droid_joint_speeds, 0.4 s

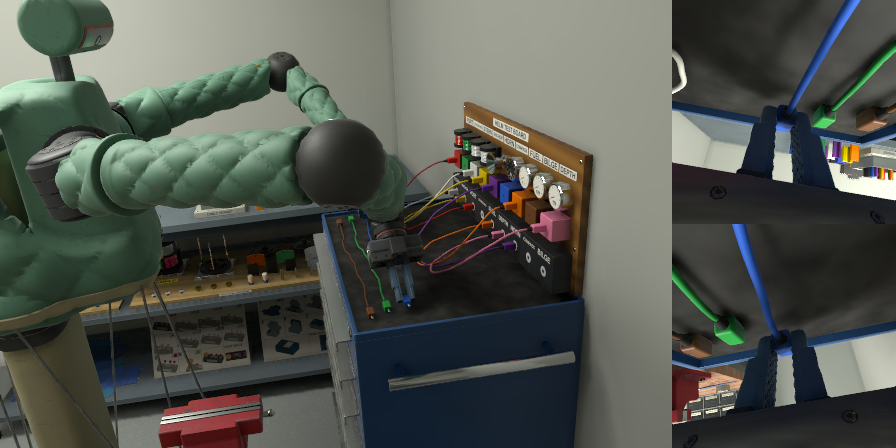R joints 101 47 -123 117 -105 107 -13, 650 -360 30, -9 -69 -72, 99 -13 0, 14. L joints 101 22 -121 105 78 -103 161, 731 128 32, 13 68 -72, -98 19 0, 14. Torso joints 760. Camera 293 -1282 587, 22 90 -37, 96 -28 -10

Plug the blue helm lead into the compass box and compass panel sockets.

[0.23, 0.04, 0.01, 0.20, -0.15, 0.00, -0.43, 1.00, 0.23, 0.01, 0.05, 0.20, -0.11, 0.05, -0.37, 1.00, -0.001]
